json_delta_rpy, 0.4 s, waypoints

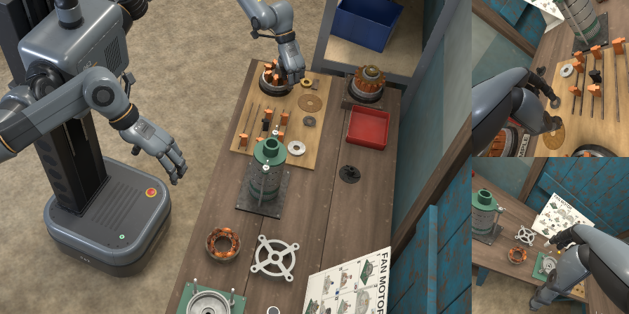R 478 -288 1184, 0 0 -100, 100 0 0, 96, tips 17 -13 122, 29 106 123, 6 107 125, -18 107 121. L 600 329 943, 8 6 -99, -76 65 -2, 17, tips 17 -23 123, 26 -69 125, 6 -44 75, -13 -40 67. Base. Camera 879 -875 2143, -21 56 -80, 91 41 5

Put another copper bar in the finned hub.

{"right": {"position": {"x": -0.2, "y": -0.3, "z": 0.0}, "rotation": {"roll": 0.1, "pitch": 0.0, "yaw": 0.0}}, "left": {"position": {"x": 41.4, "y": -133.0, "z": -17.5}, "rotation": {"roll": 5.1, "pitch": -5.9, "yaw": -22.6}, "thumb": {"thumb_x": 0.1, "thumb_y": 0.1, "thumb_z": 0.0}, "index": {"index_x": 0.5, "index_y": -0.5, "index_z": 0.0}, "middle": {"middle_x": 0.0, "middle_y": 0.0, "middle_z": 0.1}, "ring": {"ring_x": 0.0, "ring_y": -0.2, "ring_z": -0.3}}, "base": {"forward": -0.1, "left": 0.0, "turn_left": 0.0}}
